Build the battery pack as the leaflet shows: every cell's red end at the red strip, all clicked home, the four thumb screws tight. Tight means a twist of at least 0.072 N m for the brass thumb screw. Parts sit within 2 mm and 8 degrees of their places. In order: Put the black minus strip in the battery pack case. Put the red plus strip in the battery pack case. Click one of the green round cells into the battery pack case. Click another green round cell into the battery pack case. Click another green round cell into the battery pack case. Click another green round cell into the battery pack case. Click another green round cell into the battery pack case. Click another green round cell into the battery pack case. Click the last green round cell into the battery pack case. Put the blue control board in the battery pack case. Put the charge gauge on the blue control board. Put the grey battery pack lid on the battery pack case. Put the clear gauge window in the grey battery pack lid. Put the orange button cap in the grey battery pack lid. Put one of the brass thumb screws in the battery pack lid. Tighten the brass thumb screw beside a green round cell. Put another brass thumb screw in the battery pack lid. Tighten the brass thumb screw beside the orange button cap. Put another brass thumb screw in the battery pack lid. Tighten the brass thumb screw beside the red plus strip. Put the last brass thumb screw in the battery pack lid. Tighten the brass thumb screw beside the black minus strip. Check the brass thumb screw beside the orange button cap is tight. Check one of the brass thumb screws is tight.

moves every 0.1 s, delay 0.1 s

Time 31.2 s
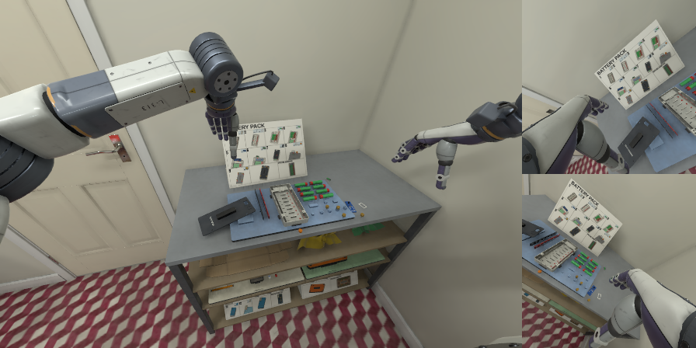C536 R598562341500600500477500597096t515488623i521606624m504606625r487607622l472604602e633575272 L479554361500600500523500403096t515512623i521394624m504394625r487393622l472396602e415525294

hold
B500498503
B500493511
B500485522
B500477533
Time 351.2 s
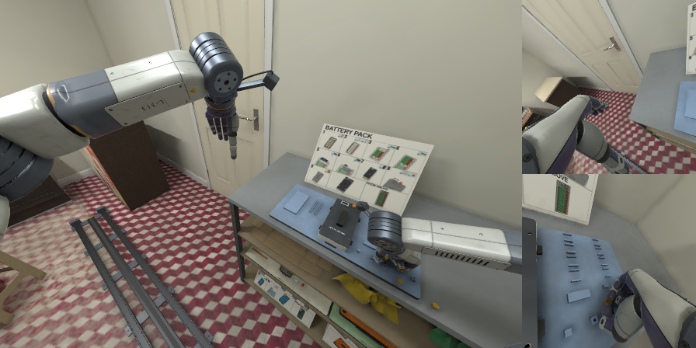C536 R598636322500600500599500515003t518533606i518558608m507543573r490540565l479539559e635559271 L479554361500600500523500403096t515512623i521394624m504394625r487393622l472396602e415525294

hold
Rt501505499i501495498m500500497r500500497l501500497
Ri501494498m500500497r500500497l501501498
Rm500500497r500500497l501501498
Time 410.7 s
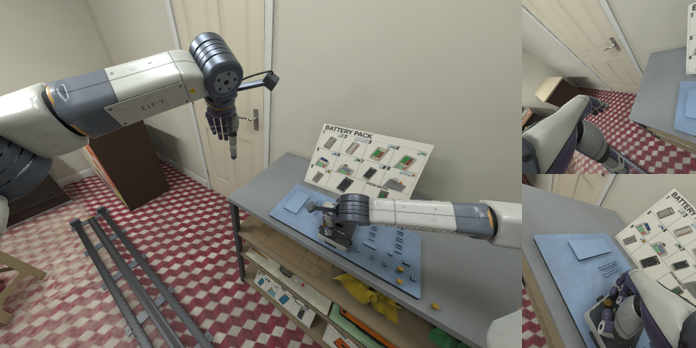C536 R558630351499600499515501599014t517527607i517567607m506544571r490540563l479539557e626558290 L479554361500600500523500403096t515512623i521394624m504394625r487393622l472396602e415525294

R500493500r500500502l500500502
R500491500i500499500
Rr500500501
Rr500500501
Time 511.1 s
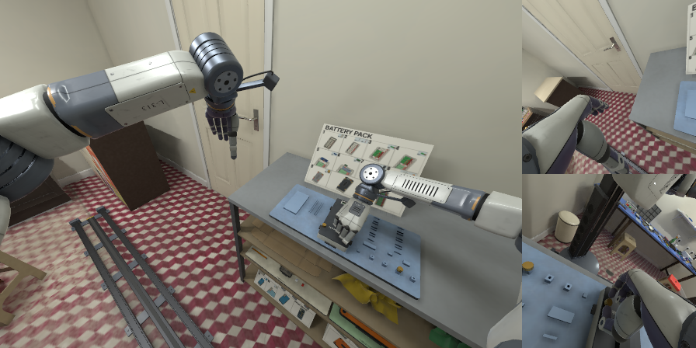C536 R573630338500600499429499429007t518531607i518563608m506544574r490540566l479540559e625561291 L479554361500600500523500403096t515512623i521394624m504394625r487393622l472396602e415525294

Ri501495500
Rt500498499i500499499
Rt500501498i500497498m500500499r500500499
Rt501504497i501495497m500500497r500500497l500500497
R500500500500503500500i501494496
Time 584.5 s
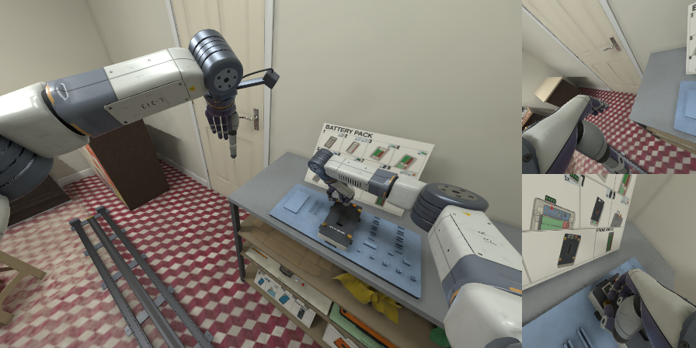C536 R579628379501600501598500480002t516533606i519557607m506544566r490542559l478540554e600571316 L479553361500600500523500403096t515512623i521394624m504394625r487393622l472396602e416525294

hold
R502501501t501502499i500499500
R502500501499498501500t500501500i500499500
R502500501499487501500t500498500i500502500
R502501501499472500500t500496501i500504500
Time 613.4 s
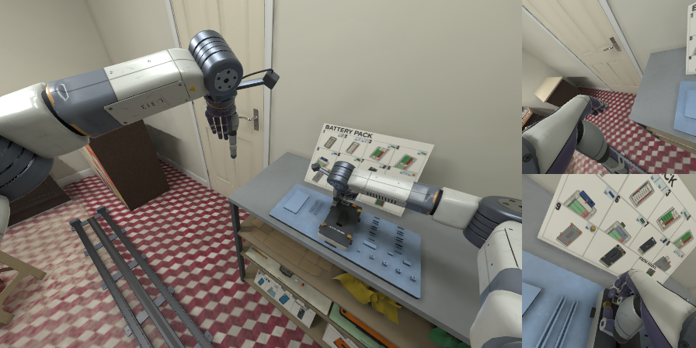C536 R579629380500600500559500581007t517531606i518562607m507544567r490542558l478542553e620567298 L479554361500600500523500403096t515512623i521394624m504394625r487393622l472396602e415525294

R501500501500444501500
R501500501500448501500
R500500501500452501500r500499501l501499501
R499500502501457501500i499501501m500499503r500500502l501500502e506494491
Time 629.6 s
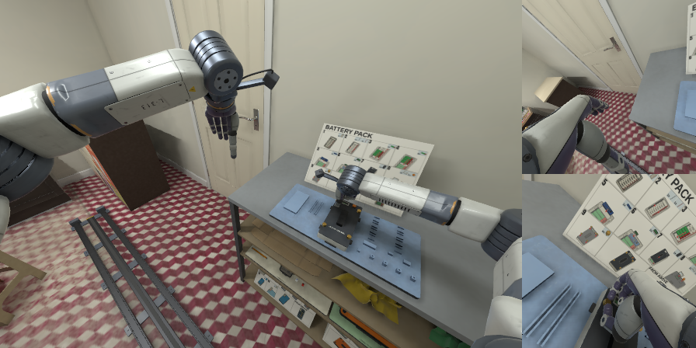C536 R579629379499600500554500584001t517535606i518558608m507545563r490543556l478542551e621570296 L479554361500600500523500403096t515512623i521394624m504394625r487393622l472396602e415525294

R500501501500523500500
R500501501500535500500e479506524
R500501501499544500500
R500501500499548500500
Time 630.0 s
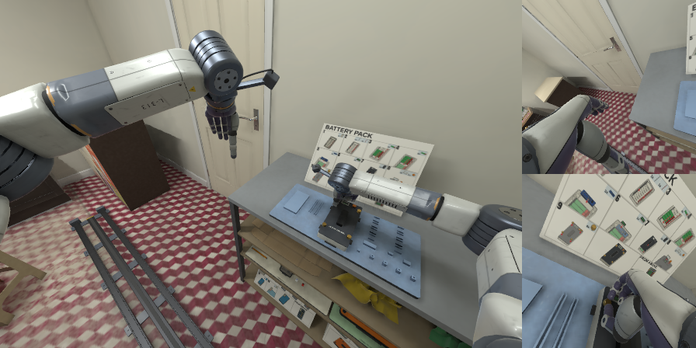C536 R579629379498600501587501548001t515535606i518558608m507545563r490543556l478542551e615572303 L479553361500600500523500403096t515512623i521394624m504394625r487393622l472396602e416525294

R500500500499548499500
R500500500499541499500
R500500500499533499500
R500500500500520500500
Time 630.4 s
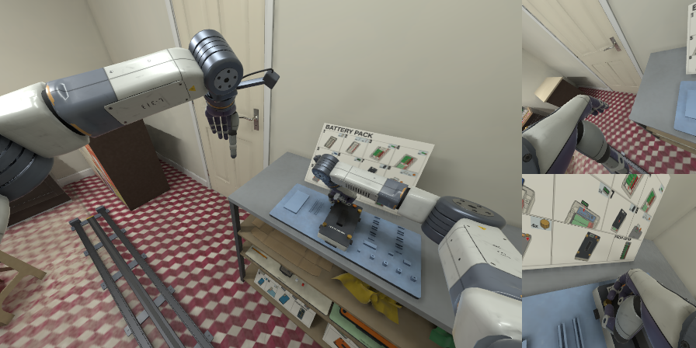C536 R579629379499600501600501499001t515535606i518558608m507545563r490543556l478542551e604577312 L479554361500600500523500403096t515512623i521394624m504394625r487393622l472396602e416525294

hold
hold
hold
R501499501t503512493i503488493
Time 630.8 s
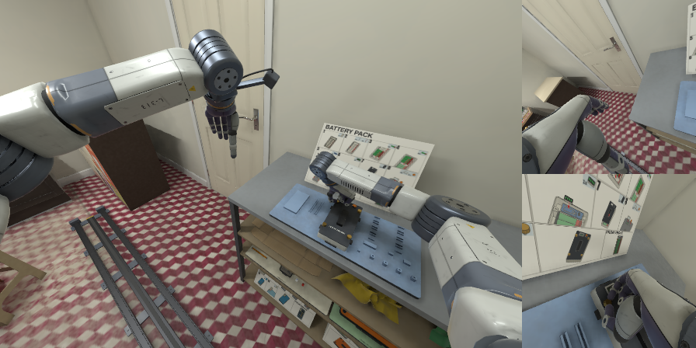C536 R579629379499600501600501496001t515535606i519558608m507545563r490543556l478542551e602577313 L479554361500600500523500403096t515512623i521394624m504394625r487393622l472396602e416525294

R501498501500498500500t499500500i500499500
R502498502500487500500t500498500i498502500
R502499502500474500500t501495500i496505500
R502500501500459500500i498505499e529489479
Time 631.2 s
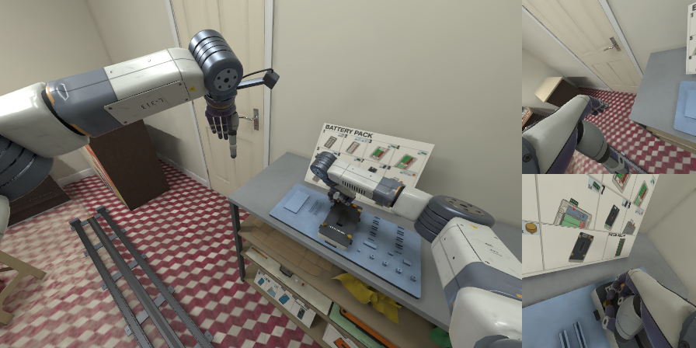C536 R579628379499600501599500512005t514532606i519560608m507545563r490543556l478542551e605576310 L479554361500600500523500403096t515512623i521394624m504394625r487393622l472396602e416525293

R501500500500449500500i499503500
R501500500500443500500t501500500i499502500m500499505r500499502l500500502
R500500501500441500500t502501500m500499506r500498506l501498505
R500500501500442500500t502501500m500500506r500498504l501497505e532483464
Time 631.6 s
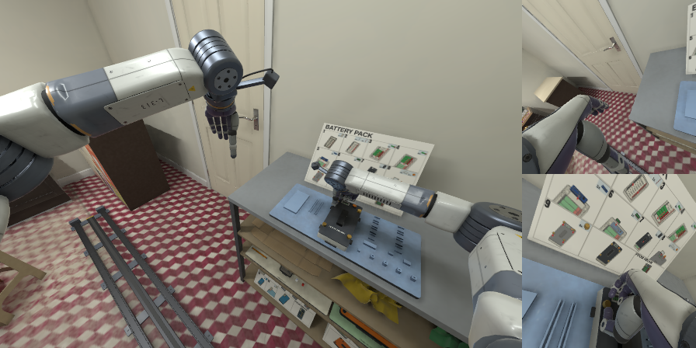C536 R579629380500600500567500574008t515530607i518563608m507544567r490542558l478541553e618572299 L479554361500600500523500403096t515512623i521394624m504394625r487393622l472396602e415525294

R499500501501443501500m500500506r500498506l501498505
R499500501501446501500t501500500m500499505r500499505l500500503
R499500501501449501500l500500502
R500499502501455501500l500500502
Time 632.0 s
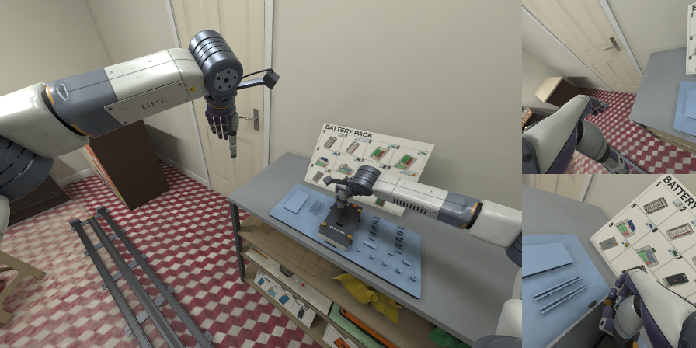C536 R579629380500600500492500600007t517531607i518564608m507543573r490540565l478539558e627567289 L479554361500600500523500403096t515512623i521394624m504394625r487393622l472396602e415525294

R500499502501460501500m499500501r500500501
R499500502500471501500
R499501502500485501500m500500501
R499502502
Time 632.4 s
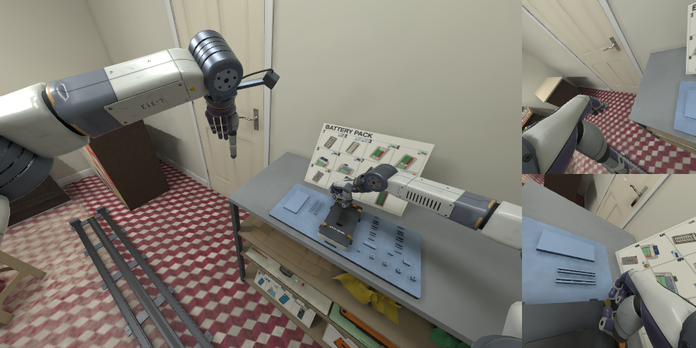C536 R579629380500600500460500592007t517531607i518564608m506543574r490540566l478539560e627566287 L479554361500600500523500403096t515512623i521394624m504394625r487393622l472396602e415525294

hold
R499501500500500500500
hold
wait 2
Rt501501500
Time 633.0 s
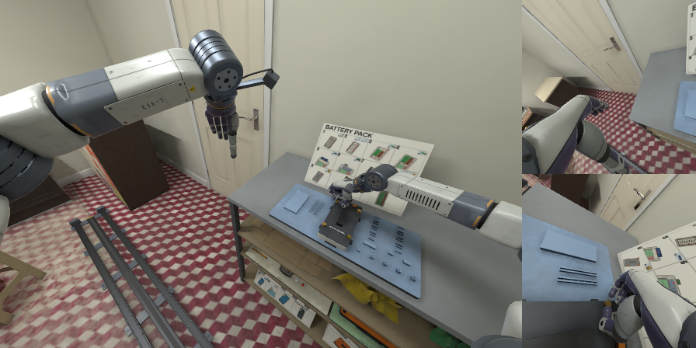C536 R578629381500600500460500592007t518531607i518564608m506543574r490540566l478539560e627566288 L479554361500600500523500403096t515512623i521394624m504394625r487393622l472396602e415525294

R500500500
R501500499
R502500498
R501500499
hold
Rt499500500
hold
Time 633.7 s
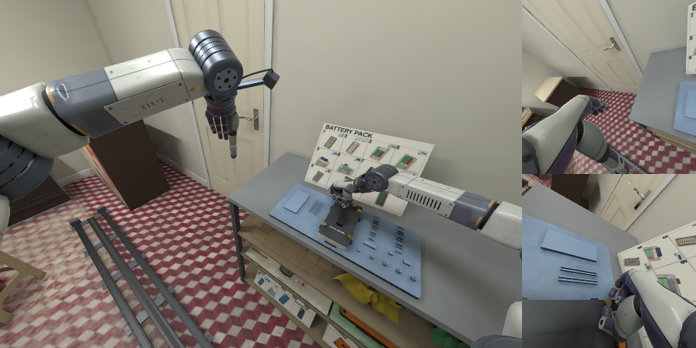C536 R579629380500600500460500592007t517531607i518564608m506543574r490540566l478539560e628566287 L479554361500600500523500403096t515512623i521394624m504394625r487393622l472396602e416525294

Rt500504500i501494500
hold
Rt500504500i501494500
Rt500498499i500499499
Rt501507495i502491494m500500499r500500499l501500499
Rt502516490i503483488m500500497r500500497l501500497
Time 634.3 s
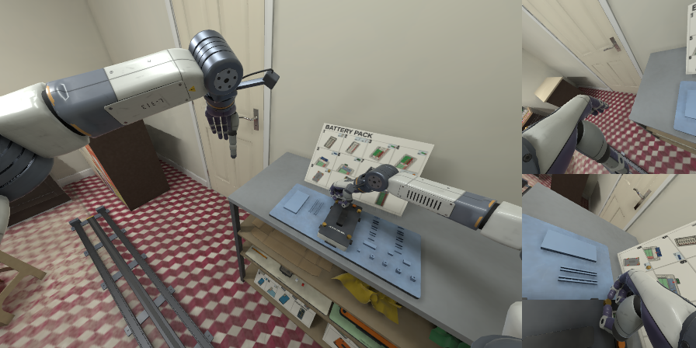C536 R579629380500600500460500592002t518533606i519558608m506543574r490540565l479539559e628566287 L479554361500600500523500403096t515512623i521394624m504394625r487393622l472396602e416525294

R500500500500501500500t503523486i504479485
R500500499500508500500m500500497r500500497l501500497
R500501499500515500500t503523486i504478484m500500497r500500497l501500498
R500501499500520500500m500500497l501500498
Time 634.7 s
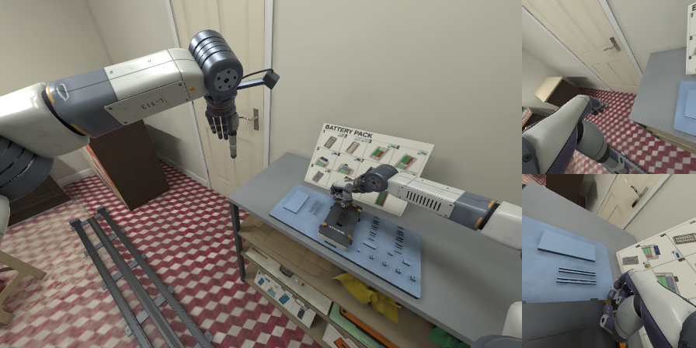C536 R579629380499600500469500595001t517534606i519558608m506543570r490540562l479539556e628566287 L479554361500600500523500403096t515512623i521394624m504394625r487393622l472396602e416525294

R501501500500519500500t504523485m500500497r500500497l500500498
R500501500500513500500
Rm500500497r500501497l500500498
hold
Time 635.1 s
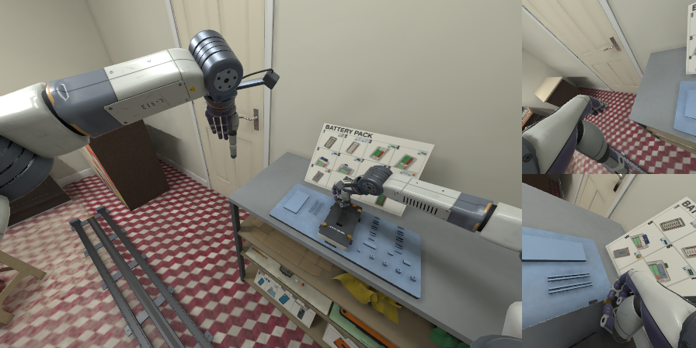C536 R579629380499600501487499599001t517534606i519558608m507543567r490540559l479540553e628566287 L479554361500600500523500403096t515512623i521394624m504394625r487393622l472396602e416525294

Rm500500497r500501498l500501498
hold
R500501500499504500500
R501501500499512500500m500501499r500501499l500501499
R501501500500518500500
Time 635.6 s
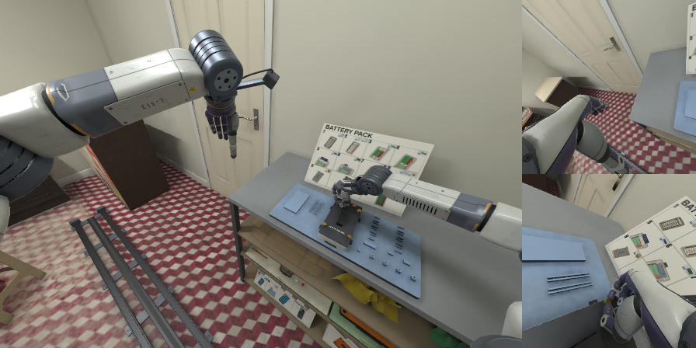C536 R579629380499600500490500600001t517535606i519558608m507543564r490541557l478541552e627567288 L479554361500600500523500403096t515512623i521394624m504394625r487393622l472396602e416525294

R501501500500520499500e496500507
R500501500500517499500m500501499r499502499
hold
R501501501500503500500
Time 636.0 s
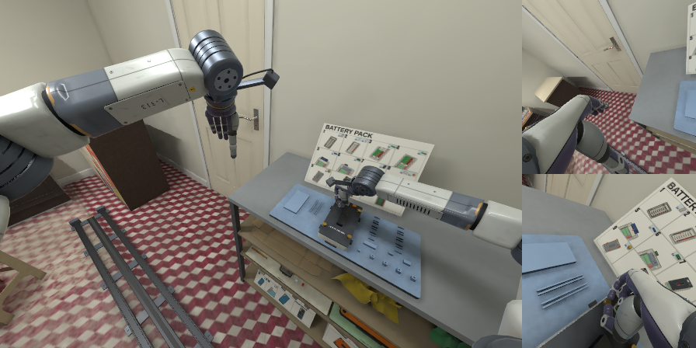C536 R579629380500600500514500599002t517535606i519558608m507545562r490543556l478541551e626567290 L479554361500600500523500403096t515512623i521394624m504394625r487393622l472396602e416525294

hold
hold
R501501501500508500500
R501501500500516500500
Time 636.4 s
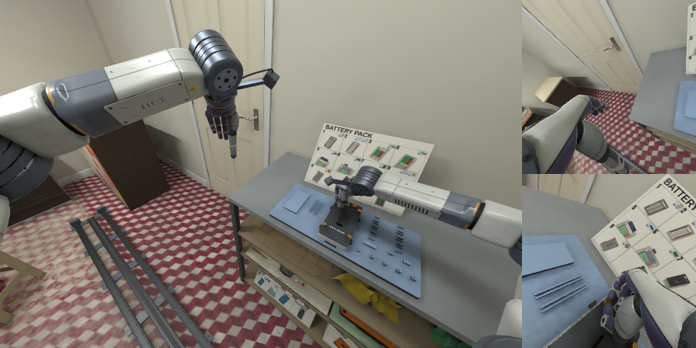C536 R579629380499600500520500598002t517534606i519558608m507545562r490543556l478541551e626567290 L479554361500600500523500403096t515512623i521394624m504394625r487393622l472396602e416525294

R501501500500520500500
R500501500500519500500
R500501500500513500500
hold
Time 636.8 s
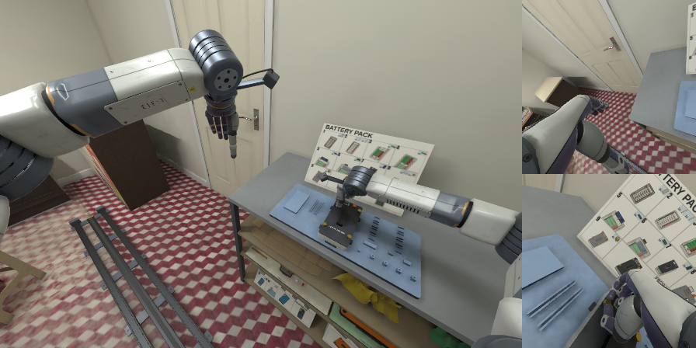C536 R579629380499600501540500592002t516535606i519558609m507545562r490543556l478541551e624569293 L479554361500600500523500403096t515512623i521394624m504394625r487393622l472396602e416525294

R501501501
hold
hold
R501501500499508500500
R501501500499516500500
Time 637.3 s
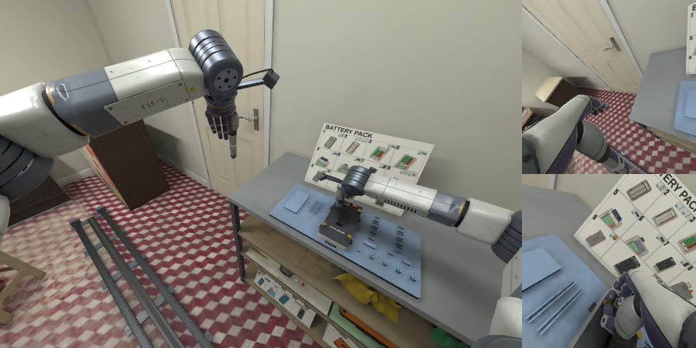C536 R579629380499600500546500589002t516535606i519558609m507545562r490543556l478541551e623569294 L479554361500600500523500403096t515512623i521394624m504394625r487393622l472396602e416525294

R500501500500521500500
R500501500500520500500
R500501500500513500500
hold
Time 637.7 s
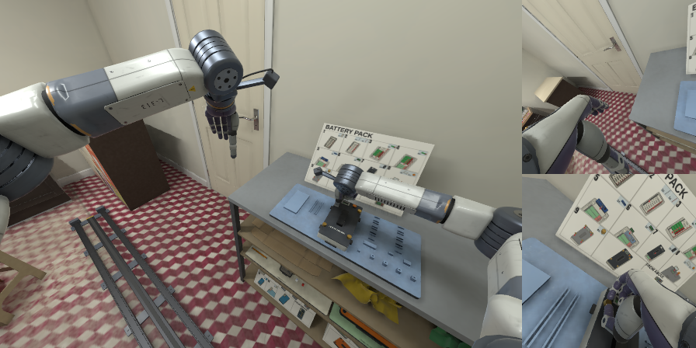C536 R579629379499600501564500577002t515535606i519558609m507545562r490543556l478541551e619571298 L479554361500600500523500403096t515512623i521394624m504394625r487393622l472396602e416525294

hold
hold
R501501500499508500500
R501501500499516500500
R501501500500521500500e487501515
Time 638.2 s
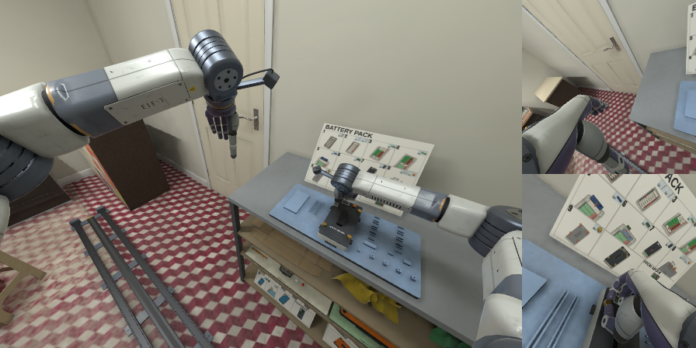C536 R579629379499600500574501568001t515535606i519558609m507545562r490543556l478541551e618572300 L479554361500600500523500403096t515512623i521394624m504394625r487393622l472396602e416525294

R500501500500520500500
R501501500500513500500
R501501500499506500500t508523485
hold
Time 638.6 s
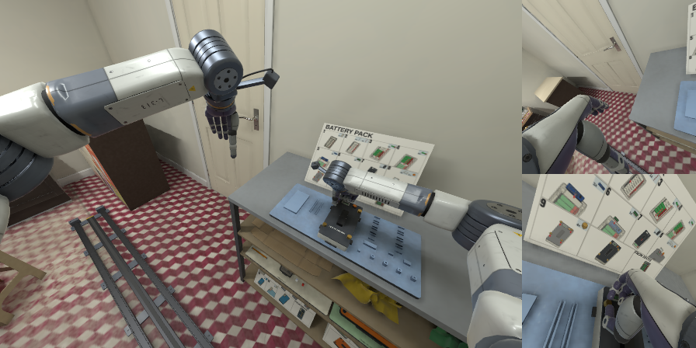C536 R579629379499600500583500556001t514535606i519558609m507545562r490543556l478541551e615572304 L479554361500600500523500403096t515512623i521394624m504394625r487393622l472396602e416525294

hold
R501501500500508500500
R501501499500516500500
R500501500500520500500
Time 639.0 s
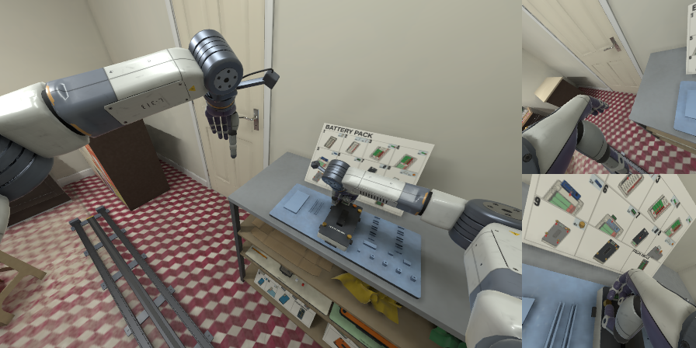C536 R579629379499600500590500544001t515535607i519558608m507545562r490543556l478541551e613573305 L479553361500600500523500403096t515512623i521394624m504394625r487393622l472396602e416525294

R500501500500519500500
R500501500500513500500t509523484
hold
hold
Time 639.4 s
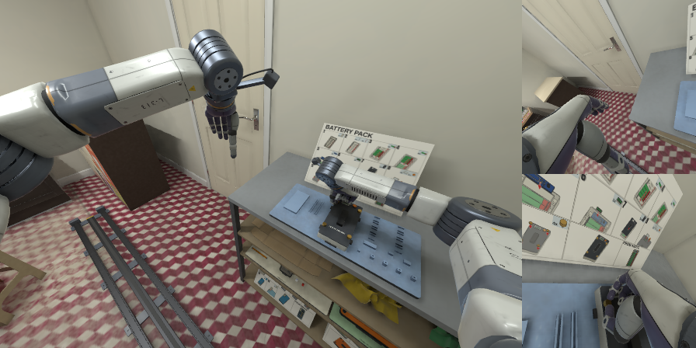C536 R579629379500600500595500531001t514535607i519558608m507545562r490543556l478541551e609574308 L479554361500600500523500403096t515512623i521394624m504394625r487393622l472396602e416525294

hold
R500501500500508500500
R500501500500516500500
R500501501500521500500
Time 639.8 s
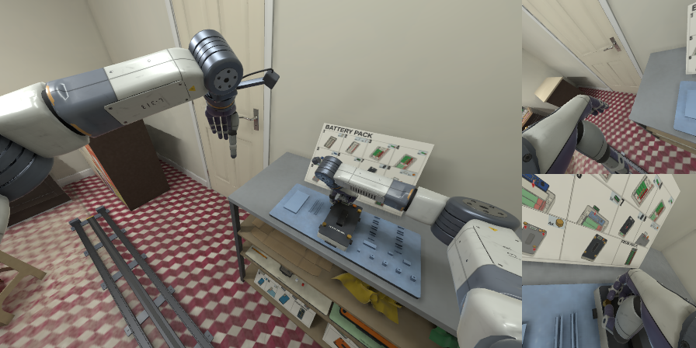C536 R579629379500600500598500518001t515534607i519557608m507545562r490543556l478541551e607575310 L479553361500600500523500403096t515512623i521394624m504394625r487393622l472396602e416525294

R500502501500520500500
R500502501500514500500
hold
hold
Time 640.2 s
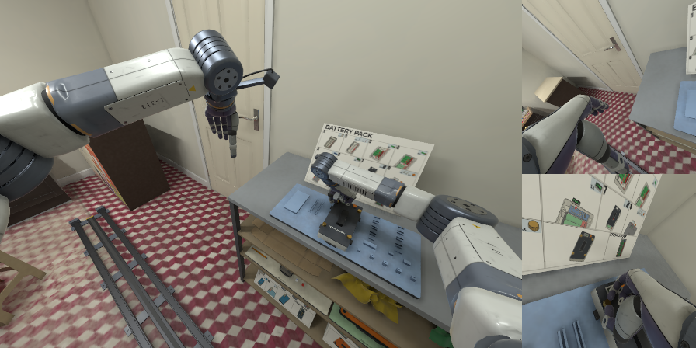C536 R579629379499600500600501503001t515534607i519557608m507545562r490543556l478541551e604576312 L479553361500600500523500403096t515512623i521394624m504394625r487393622l472396602e416525294

hold
R500500501t506513493i502488493
R500499501499498500500t499500500i500499500
R500499502500488500500t500498500i500502500
R501499502500474500500t500495500i500504500
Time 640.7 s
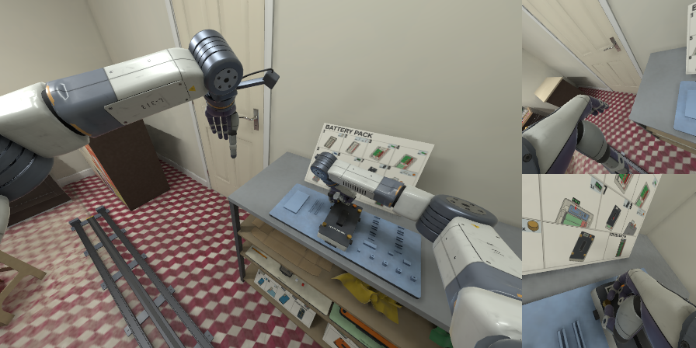C536 R579628379500600500600500508002t514534607i519558609m507545562r490543556l478541551e604576311 L479554361500600500523500403096t515512623i521394624m504394625r487393622l472396602e416525294

R501500501500460500500t500495501i499505500e528488479
R501500501500451500500t501498500i499505500m500499503r500499502l500499501
R501500500500446501500t502500499m500499506r501496504l501497503
R501500500501444501500t503501499i500501499m500500507r500499505l501498505
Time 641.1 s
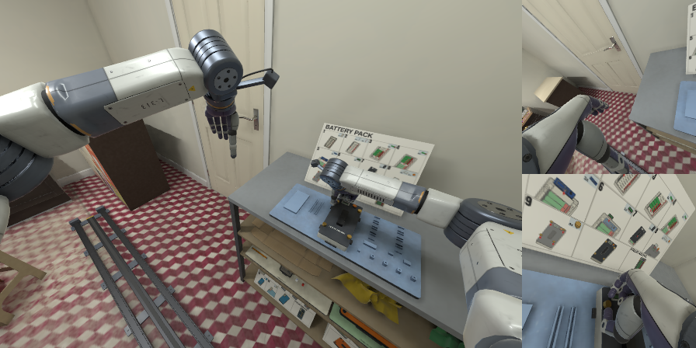C536 R579629379500600499571501571009t516530607i518564608m507544567r490541559l478539553e616572302 L479554361500600500523500403096t515512623i521394624m504394625r487393622l472396602e416525294

R500500501501444501500m500500506r500499503
R499499501501444501500t501501500m500500505r500501504
R499500501501447500500m500499504r500500504l500500502
R500499501501450501500
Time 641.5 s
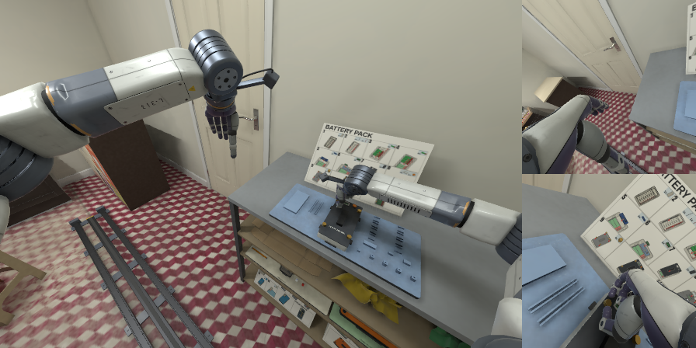C536 R579629380500600499514501599008t517531606i518563608m507544573r490541563l478539556e626567290 L479554361500600500523500403096t515512623i521394624m504394625r487393622l472396602e415525294

R500500502501456501500m500500502r500500502l500500502
R501499502501461501500r500500502
R500500502501473501500r500499501l501500502e501497499
R500501501500487501500r500499501
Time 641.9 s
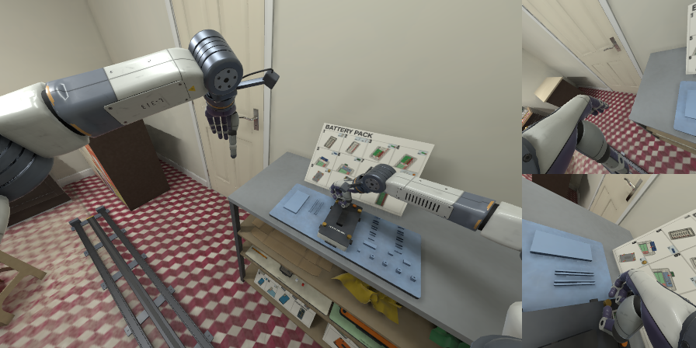C536 R579629380500600500463500593007t517531606i518563608m507544574r490541565l478539558e628566287 L479554361500600500523500403096t515512623i521394624m504394625r487393622l472396602e415525294

R500502500
R500502499500499500500
R500501500
R500500500
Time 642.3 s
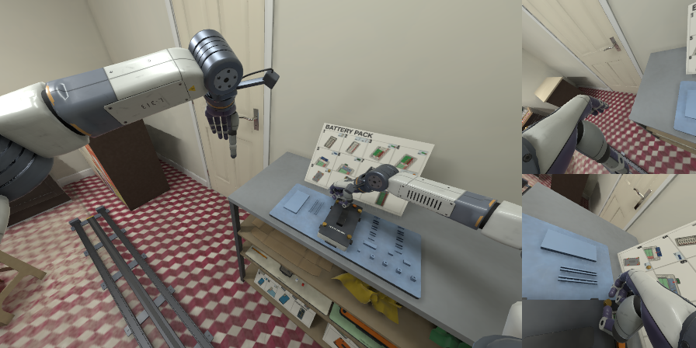C536 R579629380500600500460500591007t517531606i518563608m507544574r490540566l479539559e628566287 L479553361500600500523500403096t515512623i521394624m504394625r487393622l472396602e416525294

hold
hold
R500500499
R501500499
R501500499
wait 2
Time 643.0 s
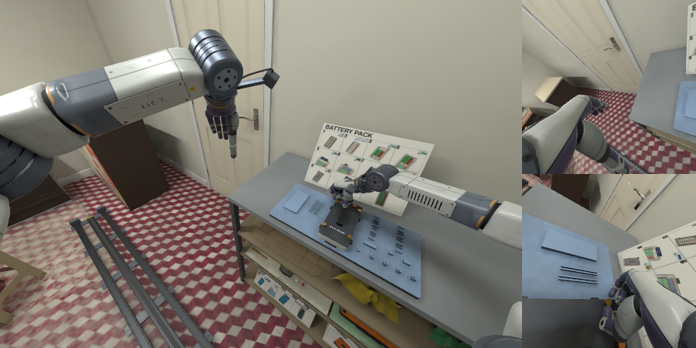C536 R579629380500600500460500591007t517531606i518563608m507544574r490540566l479539559e628566287 L479553361500600500523500403096t515512623i521394624m504394625r487393622l472396602e416525294

Rt500505500i500495500
hold
Ri500495500
Rt500498500i500499500
Rt502507495i502491495m500500498r500500499l500500499
Rt503516489i504484489m500500497r500500497l500500497
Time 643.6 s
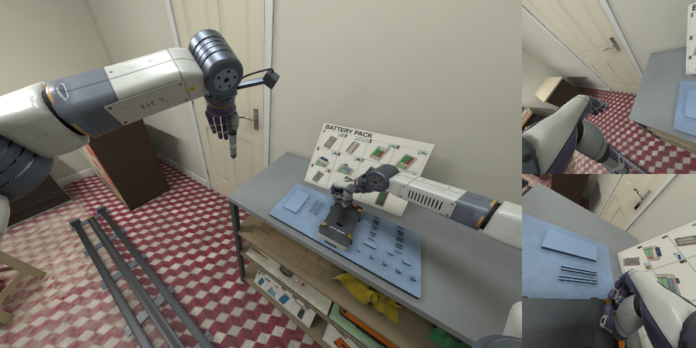C536 R579629380500600500460500592002t517534606i518559608m507544574r490540566l479539559e628565287 L479554361500600500523500403096t515512623i521394624m504394625r487393622l472396602e416525294

R500500500500502500500t503522486i504480485m500500497l501500497
R500500499500509500500t503521487i505480486m500500497r500500497
R500500499500516500500t503522486i505478485m500500497r500500497l501501498
R500500499500520500500m500500497l500500498
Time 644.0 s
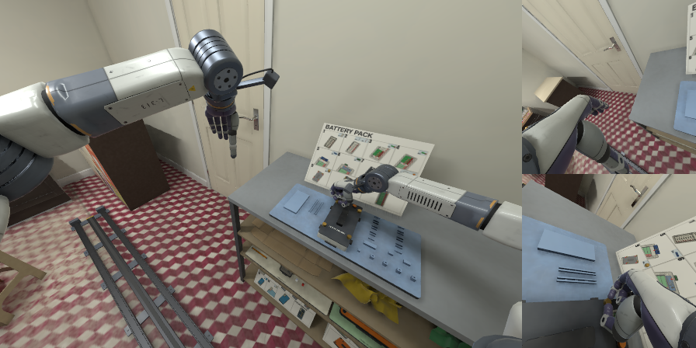C536 R579629380499600500470500595001t516535606i518559608m507544570r490540562l479539556e628565287 L479553361500600500523500403096t515512623i521394624m504394625r487393622l472396602e416525294

R501501500500519500500m500500497r500500497l500500498
R501501500500512500500t505522485m500500497l500500498
Rm500500497r500501497l500501498
hold
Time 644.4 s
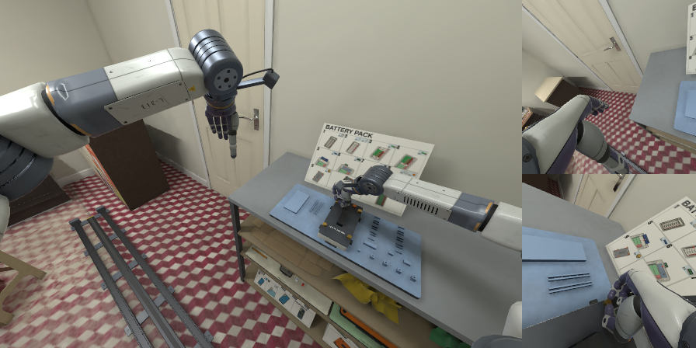C536 R579629380499600500486500599001t515535606i519559608m507544566r490540559l479540553e628566287 L479553361500600500523500403096t515512623i521394624m504394625r487393622l472396602e416525294

Rm500500497r500501498l500501498
hold
R501501500499505500500
R501501500499513500500t507522485m500501499r499501499l500501499
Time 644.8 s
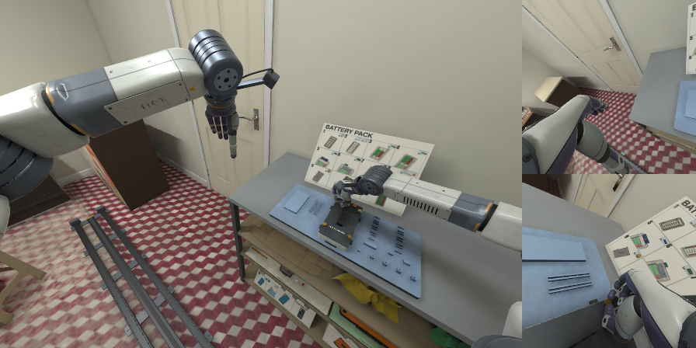C536 R579629380499600500488500599001t514535606i519559608m507544563r490541557l478541551e628566287 L479554361500600500523500403096t515512623i521394624m504394625r487393622l472396602e416525294

R502501500500519500500
R502501500500521500500
R501501500500516500500r500502499
hold
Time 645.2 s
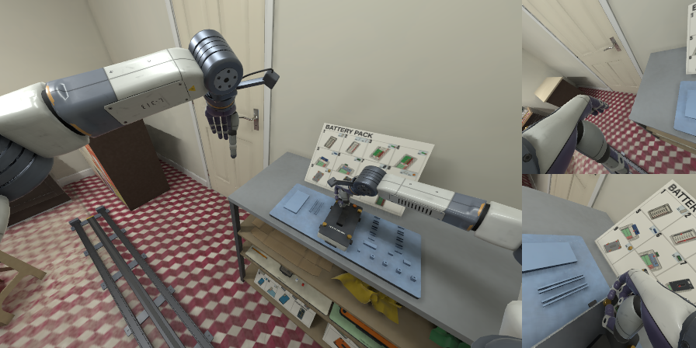C536 R579629380499600500514500599001t514535606i519558608m507545562r490543556l478542551e626567289 L479554361500600500523500403096t515512623i521394624m504394625r487393622l472396602e416525294

hold
R501501500500501500500
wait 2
Rt506517490i503484490
Rt502505498i501495498
Rt500499500i500501500
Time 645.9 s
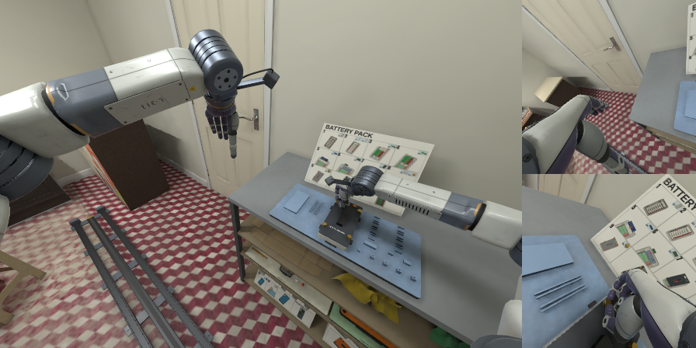C536 R579629380499600500514500599001t514535607i519558608m507545562r490543556l478542550e626567289 L479553361500600500523500403096t515512623i521394624m504394625r487393622l472396602e416525294

Rt500496501i500503500
Rt500494501i499506500m500500501
Rt502493502i499507500m500499505r500499502l500499501
Rt503497499i499504499m500498507r500498506l501498505
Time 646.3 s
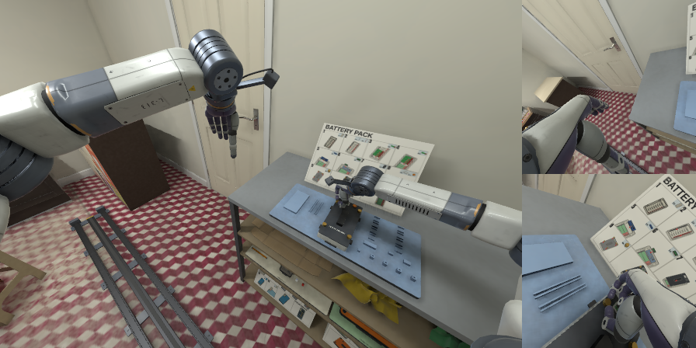C536 R579629380499600500515500599009t514529608i518564608m507544564r490543556l478541551e626567289 L479554361500600500523500403096t515512623i521394624m504394625r487393622l472396602e415525294

Rm500498508r500498504l500499504
Rt502501499m500500506r500498506l501499506
R500498500m500501504r500499505
R500496500i500500501r500499505l501499504
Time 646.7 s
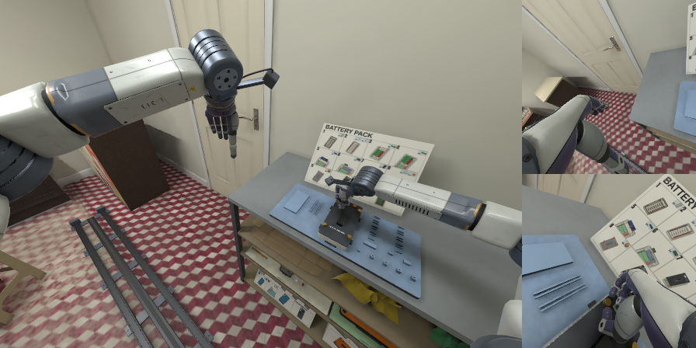C536 R579629380499600500515500599010t517529607i518565607m507543572r490540562l478539557e626567289 L479553361500600500523500403096t515512623i521394624m504394625r487393622l472396602e416525294

R500494500r500500502l500500502
R499492500m499500501r500500501
R500486500
R501482499500499500500m500500501
